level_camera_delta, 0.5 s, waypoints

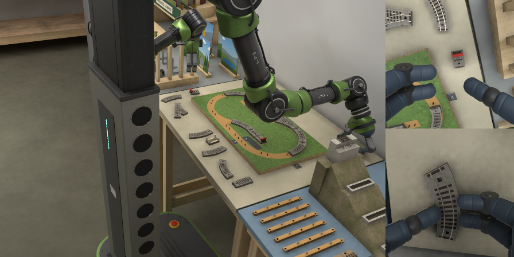R 602 807 1093, 1 100 -2, -63 2 78, 17, tips 0 -18 129, 12 16 131, -12 16 131. L 21 688 1475, 0 100 0, -5 0 100, 28, tips 0 23 130, 12 -22 131, -12 -22 131. Base. Camera 1663, 2 55 83, 100 -4 0

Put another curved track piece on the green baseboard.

R500497500500500500484t500507496i500493498m500493497 L500500500500500500501t500500500i500500500m500500500 B500500500
